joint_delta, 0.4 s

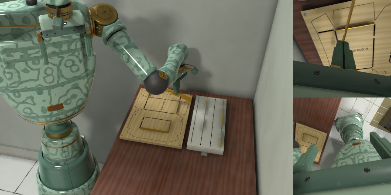R joints 135 2 -93 82 -88 116 -138, 344 56 513, 0 0 -100, 0 -100 0, 110. L joints 60 18 120 115 -19 -108 -76, 64 563 70, 1 1 -100, 52 -85 0, 1. Torso joints 429. Base. Camera 1180 -36 961, -75 30 -59, 37 93 0

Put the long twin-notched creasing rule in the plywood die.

L495529610559516543570499 B500500500
